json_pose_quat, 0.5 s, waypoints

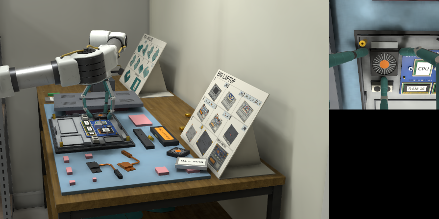R 584 116 39, -1 -1 -100, -52 -85 1, 71, tips 0 -42 199, 36 20 199, -36 21 199. Base. Camera 255 -1649 553, 31 91 -27, 95 -32 1
{"arm": {"position": [0.584, 0.116, 0.039], "rotation": [0.004, 0.963, -0.269, -0.002], "gripper": 0.071, "thumb": [0.000, -0.042, 0.199], "index": [0.036, 0.020, 0.199], "middle": [-0.036, 0.021, 0.199]}, "base": [0.000, 0.000, 0.000]}

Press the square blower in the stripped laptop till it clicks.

{"arm": {"position": [0.582, 0.115, 0.057], "rotation": [-0.001, 0.963, -0.270, -0.002], "gripper": 0.044, "thumb": [0.000, -0.027, 0.199], "index": [0.024, 0.014, 0.199], "middle": [-0.024, 0.014, 0.199]}}
